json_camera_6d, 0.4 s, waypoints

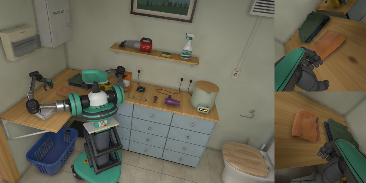R -542 -28 1899, -10 85 52, -69 -44 58, 43, tips 14 18 124, 21 76 126, 4 76 125, -13 77 122, -28 79 109. L -873 -27 1807, -10 84 53, -48 42 -77, 44, tips 15 -18 125, 21 -76 125, 4 -76 125, -12 -77 121, -28 -78 109. Base. Camera 2011, 10 -85 -52
{"right": {"position": [-0.542, -0.028, 1.899], "rotation": [-0.720, 0.297, -0.626, -0.686, -0.438, 0.581], "gripper": 0.043, "thumb": [0.014, 0.018, 0.124], "index": [0.021, 0.076, 0.126], "middle": [0.004, 0.076, 0.125], "ring": [-0.013, 0.077, 0.122], "little": [-0.028, 0.079, 0.109]}, "left": {"position": [-0.873, -0.027, 1.807], "rotation": [0.873, 0.332, -0.359, -0.477, 0.423, -0.770], "gripper": 0.044, "thumb": [0.015, -0.018, 0.125], "index": [0.021, -0.076, 0.125], "middle": [0.004, -0.076, 0.125], "ring": [-0.012, -0.077, 0.121], "little": [-0.028, -0.078, 0.109]}, "base": [0.000, 0.000, 0.000]}

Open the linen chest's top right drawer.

{"right": {"position": [-0.541, -0.028, 1.900], "rotation": [-0.720, 0.294, -0.628, -0.685, -0.445, 0.577], "gripper": 0.043, "thumb": [0.015, 0.018, 0.124], "index": [0.021, 0.075, 0.126], "middle": [0.004, 0.077, 0.125], "ring": [-0.013, 0.076, 0.122], "little": [-0.028, 0.079, 0.109]}, "left": {"position": [-0.871, -0.028, 1.806], "rotation": [0.872, 0.333, -0.358, -0.477, 0.422, -0.771], "gripper": 0.043, "thumb": [0.015, -0.018, 0.125], "index": [0.021, -0.076, 0.125], "middle": [0.004, -0.076, 0.125], "ring": [-0.012, -0.077, 0.122], "little": [-0.028, -0.079, 0.109]}, "base": [-0.017, -0.020, -0.081]}
